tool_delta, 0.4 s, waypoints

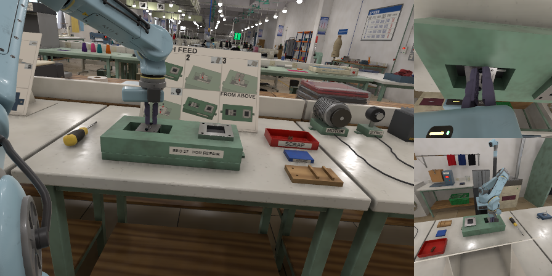R -133 222 678, 0 100 -1, 96 1 28, 7. Base. Camera 298, 3 36 93, 100 -8 0

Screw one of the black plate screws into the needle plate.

R497499500500500602493 B500500500
